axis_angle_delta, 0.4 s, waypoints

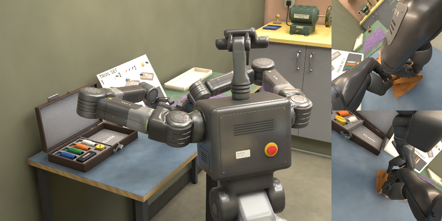R 419 106 53, 0 -1 -100, 87 50 0, 0, tips 15 41 125, 21 53 126, 4 49 125, -13 47 122, -28 49 109. L 493 142 48, 2 -2 -100, -67 74 -3, 0, tips 17 -32 123, 24 -46 124, 5 -42 123, -10 -42 56, -22 -42 51. Base. Camera -1264 648 862, 89 -26 -37, -29 -96 -2

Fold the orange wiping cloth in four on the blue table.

right position: 0.0 0.1 -0.5; thumb: 0.6 4.2 -2.5; index: -0.3 -2.5 -1.3; middle: 0.1 -1.1 -0.6; ring: 0.0 0.1 0.0; little: 0.0 0.0 0.0
left position: 0.1 -0.1 0.3; rotation: 0.61 0.70 -0.38 0.1; thumb: 0.4 -3.8 -1.9; index: -0.8 1.9 -1.0; middle: -0.2 1.5 -1.1; ring: 0.0 0.0 0.0; little: 0.0 0.0 0.0
base: 0.0 0.0 0.0
